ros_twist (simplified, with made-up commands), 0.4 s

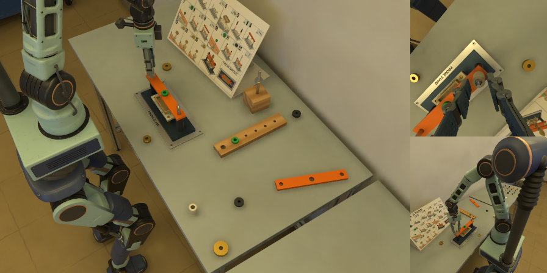R 366 116 151, -1 0 -100, 50 86 -1, 32. Base. Camera 3 -873 1168, 29 51 -81, 86 -51 -1

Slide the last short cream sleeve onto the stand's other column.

twist: {linear: {x: -0.036, y: -0.144, z: 0.071}, angular: {x: 0.01, y: -0.01, z: 0.04}}
gripper: {position: 0.038}
cmd_vel: {linear: {x: 0.000, y: 0.000}, angular: {z: 0.000}}
